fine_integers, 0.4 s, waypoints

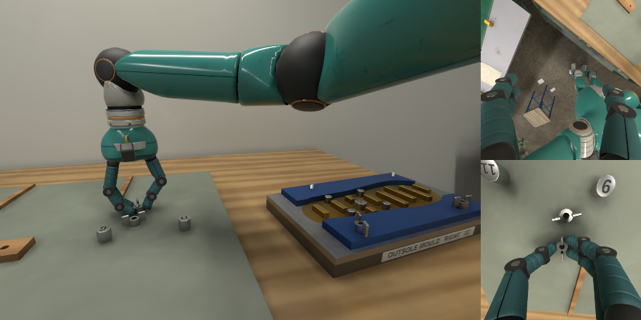R 591 -219 866, 0 0 -100, 35 94 0, 13, tips 0 -15 146, 12 15 147, -12 16 146. L 327 330 1317, 0 0 -100, 0 -100 0, 126, tips 0 75 145, 12 -74 147, -12 -74 147. Base. Head -46 16. Camera 173 -67 1067, 67 -69 -28, -72 -70 0
59128,-21903,86636,-5647,-30864,62,1301,0,-1488,14585,1152,1477,14708,-1151,1568,14631,32660,32986,131737,31386,13,50,12610,0,7512,14545,1151,-7406,14654,-1152,-7407,14654,0,0,0,-7993,2804

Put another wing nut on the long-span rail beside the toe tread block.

59126,-21914,87050,-5648,-30866,61,0,0,-150,13995,1152,247,14253,-1151,615,14283,32681,32991,131717,31386,13,49,12610,0,7515,14544,1151,-7406,14654,-1152,-7407,14654,4,-2,0,-7992,2801
